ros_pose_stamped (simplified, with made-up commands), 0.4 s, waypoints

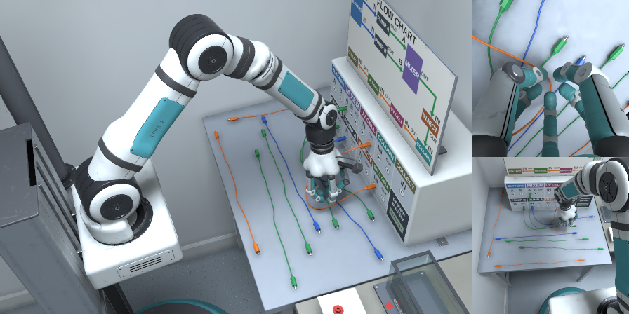R 583 23 76, -1 -23 -97, -93 36 -8, 24, tips 0 -20 147, 19 -6 146, 12 16 146, -12 16 147, -19 -6 147. Camera 163 -771 1170, 16 68 -72, 94 -33 -10
pose: {position: {x: 0.5826, y: 0.0231, z: 0.0755}, orientation: {x: 0.559, y: -0.821, z: 0.093, w: 0.068}}
gripper: {position: 0.0236}
thumb: {thumb_x: 0.0000, thumb_y: -0.0200, thumb_z: 0.1467}
index: {index_x: 0.0187, index_y: -0.0061, index_z: 0.1463}
middle: {middle_x: 0.0115, middle_y: 0.0159, middle_z: 0.1463}
ring: {ring_x: -0.0118, ring_y: 0.0159, ring_z: 0.1467}
little: {little_x: -0.0185, little_y: -0.0063, little_z: 0.1465}

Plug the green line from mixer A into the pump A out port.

pose: {position: {x: 0.5870, y: -0.0178, z: 0.0284}, orientation: {x: 0.530, y: -0.841, z: 0.083, w: 0.070}}
gripper: {position: 0.0241}
thumb: {thumb_x: 0.0000, thumb_y: -0.0202, thumb_z: 0.1468}
index: {index_x: 0.0189, index_y: -0.0058, index_z: 0.1466}
middle: {middle_x: 0.0118, middle_y: 0.0161, middle_z: 0.1464}
ring: {ring_x: -0.0120, ring_y: 0.0160, ring_z: 0.1468}
little: {little_x: -0.0189, little_y: -0.0065, little_z: 0.1467}
